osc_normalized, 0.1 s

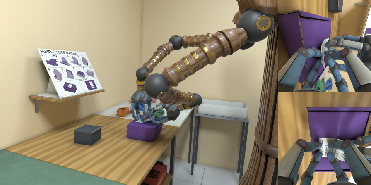R 649 -9 103, 1 0 -100, -75 67 -1, 29, tips 0 -24 178, 25 1 179, -1 24 179, -23 0 179. L 571 -16 117, 88 5 -47, 29 73 62, 23, tips 0 20 179, 23 -2 178, 0 -22 178, -20 1 179. Base. Camera 179 1184 471, 37 -91 -16, -92 -38 3

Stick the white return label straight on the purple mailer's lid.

[0.000, 0.000, 0.000, 0.000, 0.000, 0.000, 0.63, 0.000, 0.000, 0.000, 0.000, 0.000, 0.000, 0.000, 0.000, 0.000, -0.007, 0.000, 0.005, 0.001, 0.001, 0.007, 0.000, 0.000, 0.000, 0.76, 0.000, 0.000, 0.000, 0.000, 0.000, 0.000, 0.000, 0.000, 0.000, 0.000, 0.000, 0.000, 0.000, 0.000, 0.000]
